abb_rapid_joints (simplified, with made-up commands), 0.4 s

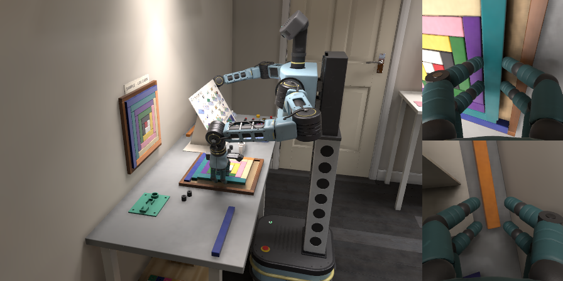R joints 79 59 -90 88 106 -50 26, 579 -221 54, 32 50 -81, 95 -17 27, 29, tips 19 -23 131, 19 22 131, -19 23 131, -19 -23 131. L joints 99 112 -108 112 101 -82 -92, 294 458 38, -1 -31 -95, 0 95 -31, 20, tips 18 18 131, 19 -18 131, -19 -18 131, -19 18 131. Torso joints 628. Base. Camera 14 1587 675, 25 -89 -38, -96 -27 -1
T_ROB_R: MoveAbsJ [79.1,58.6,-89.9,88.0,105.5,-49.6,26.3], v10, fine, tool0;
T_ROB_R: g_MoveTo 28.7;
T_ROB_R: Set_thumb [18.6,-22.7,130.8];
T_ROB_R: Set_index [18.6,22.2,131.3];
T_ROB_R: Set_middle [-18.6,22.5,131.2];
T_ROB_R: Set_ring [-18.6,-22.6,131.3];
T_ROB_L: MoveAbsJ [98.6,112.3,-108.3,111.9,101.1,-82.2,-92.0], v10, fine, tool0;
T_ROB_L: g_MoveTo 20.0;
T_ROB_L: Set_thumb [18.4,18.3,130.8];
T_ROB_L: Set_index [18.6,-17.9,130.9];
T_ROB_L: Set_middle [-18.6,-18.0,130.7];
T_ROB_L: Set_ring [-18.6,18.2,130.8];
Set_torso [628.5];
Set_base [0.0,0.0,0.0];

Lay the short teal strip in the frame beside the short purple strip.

T_ROB_R: MoveAbsJ [79.0,58.5,-89.9,87.9,105.5,-49.6,26.3], v10, fine, tool0;
T_ROB_R: g_MoveTo 28.4;
T_ROB_R: Set_index [18.6,22.3,131.2];
T_ROB_R: Set_middle [-18.6,22.6,131.1];
T_ROB_R: Set_ring [-18.6,-22.6,131.2];
T_ROB_L: MoveAbsJ [98.2,111.1,-109.4,111.4,101.1,-80.6,-91.7], v20, fine, tool0;
T_ROB_L: g_MoveTo 5.1;
T_ROB_L: Set_thumb [18.4,15.9,130.0];
T_ROB_L: Set_index [18.6,-12.6,129.4];
T_ROB_L: Set_middle [-18.6,-12.7,129.2];
T_ROB_L: Set_ring [-18.6,12.0,129.2];
Set_base [0.0,0.1,0.0];
